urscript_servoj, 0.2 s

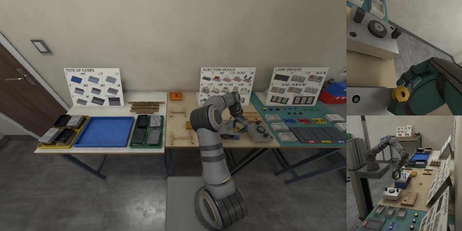R joints -20 52 -59 87 7 69 99, 437 -239 94, 1 1 -100, -65 -76 -1, 28, tips 13 20 104, 20 59 106, 5 61 106. Torso joints 555. Base. Head 0 48. Camera 19 159 675, 67 0 -74, 0 -100 0
servoj([-0.3567, 0.9009, -1.0331, 1.5142, 0.1281, 1.2095, 1.7249])
rq_move(168)
set_thumb([0.013, 0.020, 0.104])
set_index([0.020, 0.059, 0.106])
set_middle([0.005, 0.061, 0.106])
set_torso([0.555])
set_base([0.000, 0.000, 0.0000])
set_head([0.0004, 0.8375])

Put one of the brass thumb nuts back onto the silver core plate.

servoj([-0.5097, 0.6559, -1.0461, 1.8683, -0.0856, 0.6872, 1.3240])
rq_move(142)
set_thumb([0.013, 0.015, 0.104])
set_index([0.020, 0.064, 0.105])
set_middle([0.005, 0.064, 0.106])
set_head([0.0023, 0.8393])
